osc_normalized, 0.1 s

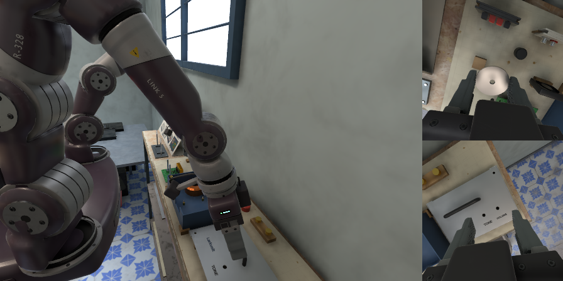R 370 -290 1007, 29 -10 -95, -31 -95 1, 62. L 441 276 924, 14 3 -99, 16 -99 -1, 52. Base. Camera 196 -556 1336, 36 85 -38, 93 -37 5

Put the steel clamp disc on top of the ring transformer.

[0.000, -0.002, -0.001, 0.000, 0.000, 0.000, -0.31, -0.021, -0.152, 0.050, 0.034, -0.087, -0.197, 0.03, 0.000, 0.000, 0.000]
